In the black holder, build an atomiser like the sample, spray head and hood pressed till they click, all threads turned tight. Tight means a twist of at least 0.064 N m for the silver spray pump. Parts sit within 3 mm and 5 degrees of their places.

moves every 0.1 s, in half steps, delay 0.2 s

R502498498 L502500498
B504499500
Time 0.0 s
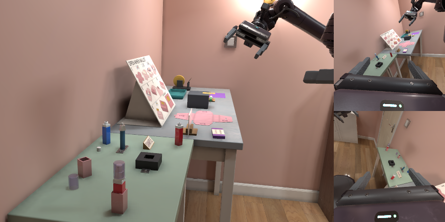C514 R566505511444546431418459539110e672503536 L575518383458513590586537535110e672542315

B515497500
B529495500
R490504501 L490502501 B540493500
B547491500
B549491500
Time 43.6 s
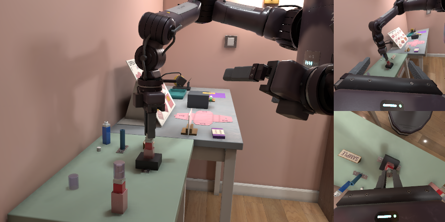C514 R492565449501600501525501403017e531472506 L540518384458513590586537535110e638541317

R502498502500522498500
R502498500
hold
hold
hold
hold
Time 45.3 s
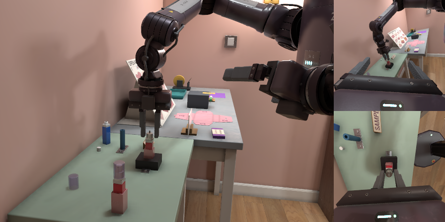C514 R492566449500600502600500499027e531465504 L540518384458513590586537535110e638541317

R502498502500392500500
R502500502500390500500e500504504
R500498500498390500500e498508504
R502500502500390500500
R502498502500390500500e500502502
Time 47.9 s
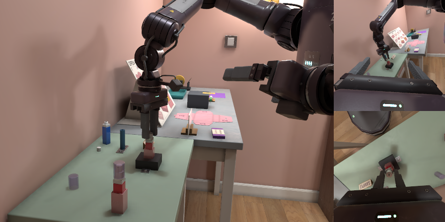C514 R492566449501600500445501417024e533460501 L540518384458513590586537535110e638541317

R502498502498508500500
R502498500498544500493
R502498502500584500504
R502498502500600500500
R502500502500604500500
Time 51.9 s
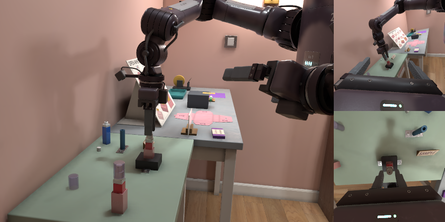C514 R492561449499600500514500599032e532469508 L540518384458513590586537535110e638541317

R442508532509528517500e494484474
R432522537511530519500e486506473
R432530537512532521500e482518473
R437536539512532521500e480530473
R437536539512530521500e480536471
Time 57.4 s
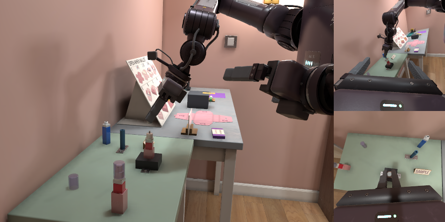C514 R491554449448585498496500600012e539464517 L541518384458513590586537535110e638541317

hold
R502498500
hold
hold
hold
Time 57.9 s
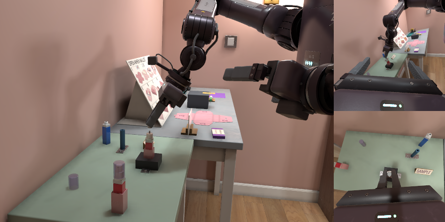C514 R491557450448585498496500600012e539465517 L541518384458513590586537535110e638541317

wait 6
R502500502
R502504502
R502506502
R502508500
R502508500
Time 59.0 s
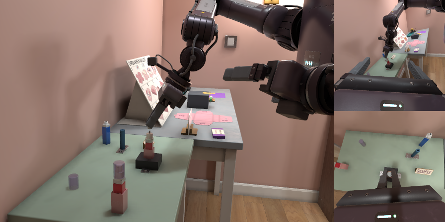C514 R491558450448585498496500600012e538465517 L540518384458513590586537535110e638541317

R502508502
R504508502
R504510502
hold
R504508502
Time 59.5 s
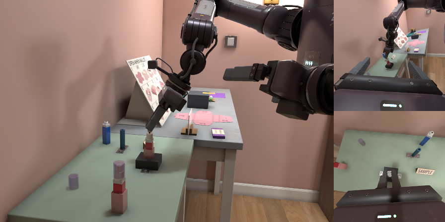C514 R491560449448585498496500600012e538467516 L541518384458513590586537535110e638541317

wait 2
R506512502
R506516502
R506518504
R506518504
hold
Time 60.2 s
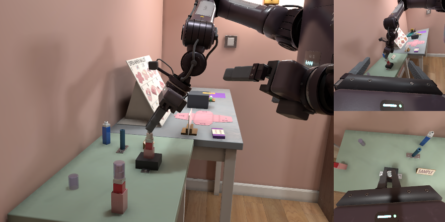C514 R491560449447585498496500600012e537467516 L541518384458513590586537535110e638541317

R506514504
hold
hold
R504506502
R502498502500500496515
hold
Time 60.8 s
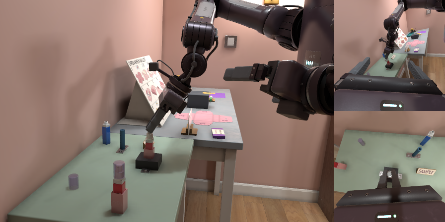C514 R491561449447585498496500600012e537468516 L541518384458513590586537535110e638541316

R502496502500500498500
hold
hold
hold
R500500502
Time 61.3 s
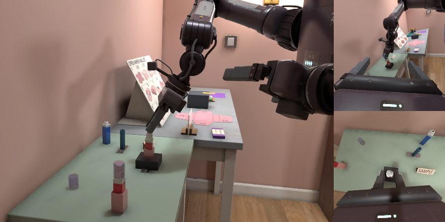C514 R491560449448586498496500600027e538467516 L540518384458513590586537535110e638541317

hold
hold
R510486499
R514472497500496500513
R501470486502490498500
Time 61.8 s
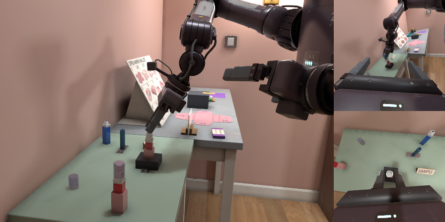C514 R491560450449586498496500600027e538467516 L540518384458513590586537535110e638541317

R484478473502484496500
R459490457502480494500e484490471
R438500444502478494500e473496454
R425510439502480494500e466506442
R421518437502480494500e466512438
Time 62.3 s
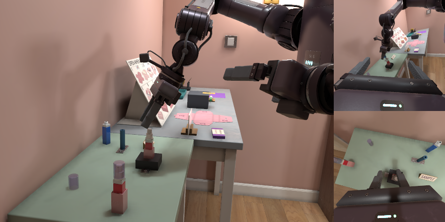C514 R486555442452587493483499599040e537464514 L541518384458513590586537535110e638541317

R423524439502478496500
R424530443502478496500
R426538445500480494500
R432544449500480494500
R443548458502480496500
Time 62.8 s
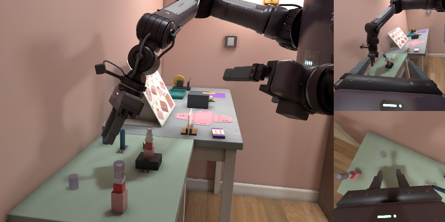C514 R464562425460590486463499593040e528468496 L540518384458513590586537535110e638541317

R456548469502480496500
R472540480500482496500
R485528491500486498500
R496514498
hold
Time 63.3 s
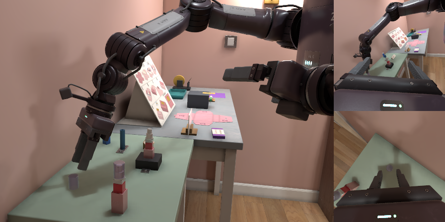C514 R451574415468593480447500585040e523479479 L540518384458513590586537535110e638541317

hold
hold
hold
R496512500
R492524499
R494526496
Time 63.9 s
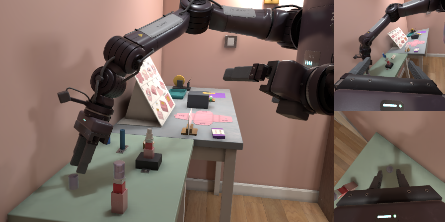C514 R451575415468593479446500584040e522480478 L540518384458513590586537535110e638541317

R496520496
R496516498
R496512500
R500506500
R502500502
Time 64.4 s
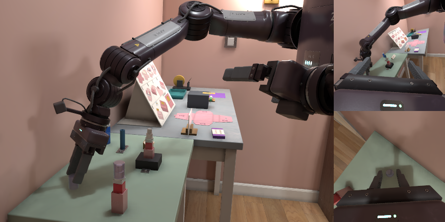C514 R448582413468593480446500584040e522485474 L540518384458513590586537535110e638541317

hold
R502498502500500500460
hold
hold
hold
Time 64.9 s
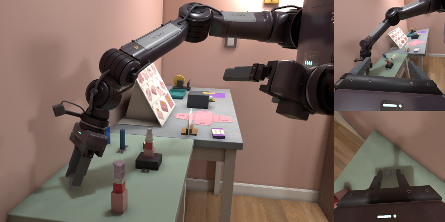C514 R448583413468593480446500584040e522486473 L540518384458513590586537535110e638541317

hold
hold
hold
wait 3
R502482504
R506464506
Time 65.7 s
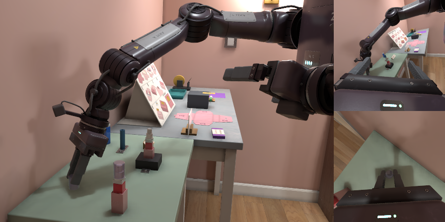C514 R448583413468593480446500584022e522486473 L540518384458513590586537535110e638541317

R517450515500502500500
R532446528500504500500
R549442543500506500500e512444561
R562440552500506500500e519444573
R566442557500506498500
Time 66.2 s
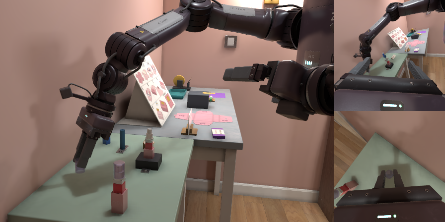C514 R453572417467592480448500585022e523479480 L540518384458513590586537535110e638541317

R568448559500506498500
R570452559500506498500
R572456559500506500500
R575458561500506500500
R575460563502506498500e547478567
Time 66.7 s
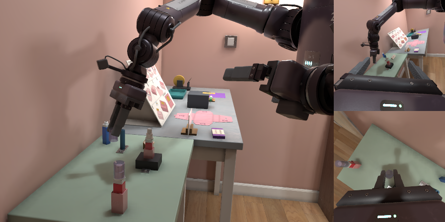C514 R471557432466592482453500588022e530466502 L540518384458513590586537535110e638541317

R568468557502506498500e544486559
R560478550500506498500e540496551
R545494537500506498500
R528508524
R513520511
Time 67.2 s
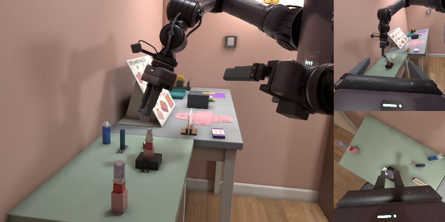C514 R489548447466592484458500591022e543462521 L541518384458513590586537535110e638541317

R504524502
R502516500
hold
hold
hold
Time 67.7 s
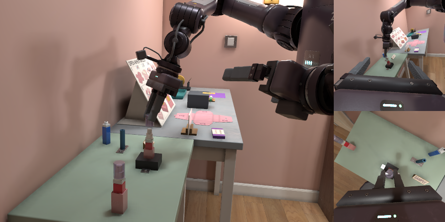C514 R491553449466593484458500591022e544464524 L540518384458513590586537535110e638541317

hold
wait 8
R502500500
R502504500500500502500
R502506500
R502508502
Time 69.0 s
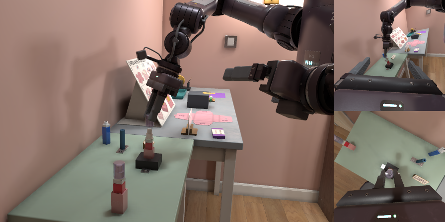C514 R491553449466593484458500591022e545464524 L540518384458513590586537535110e638541317

R502510502
R502510502
R502510500
R502510500
R502508500
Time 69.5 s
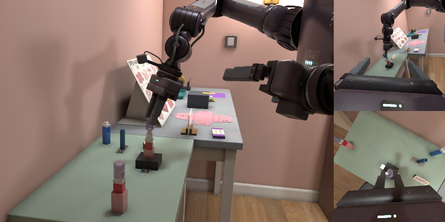C514 R491556449465592484458500591022e544466524 L540518384458513590586537535110e638541317

R502508502
R502510502e496516502
R502510502e494522502
R502508502
R502508500
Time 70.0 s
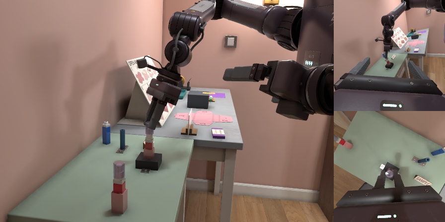C514 R491559449465592484458500591022e543468524 L540518384458513590586537535110e638541317

R502510500
R502510500
hold
hold
hold
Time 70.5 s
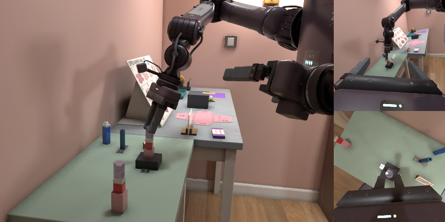C514 R491562449465592484458500591022e542470524 L540518384458513590586537535110e638541317

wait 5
R502504502
R502510502
R504514502
R504520504
R504524504
R506526504
hold
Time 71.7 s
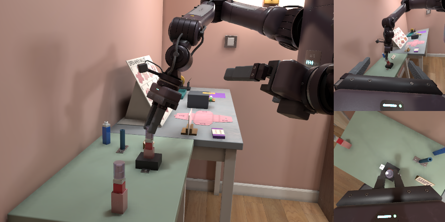C514 R491562449464592484459499591022e542470524 L541518384458513590586537535110e638541317

hold
R504518504
R504510504
R504504502
R502500502502500498515
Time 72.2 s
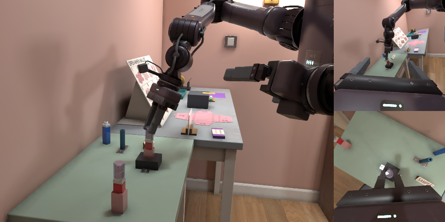C514 R491562449464592484459500591022e542471524 L541518384458513590586537535110e638541316

hold
hold
hold
hold
hold
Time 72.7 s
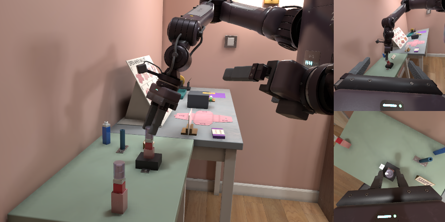C514 R491562449465592485459500591037e542471524 L540518384458513590586537535110e638541317

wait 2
R508480503
R519458509500500500513
R535442512500500498500
R549436515
R559440516502500496500
R563448516e533480520
